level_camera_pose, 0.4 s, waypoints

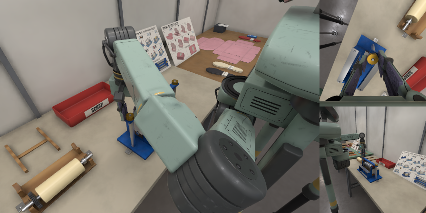R -92 396 424, 0 100 0, -99 0 11, 28. Base. Camera 1385, 2 65 76, 100 -3 0
R477599356500600500401500511028 B500500500

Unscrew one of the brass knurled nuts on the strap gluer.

R477599356500600500429500570043
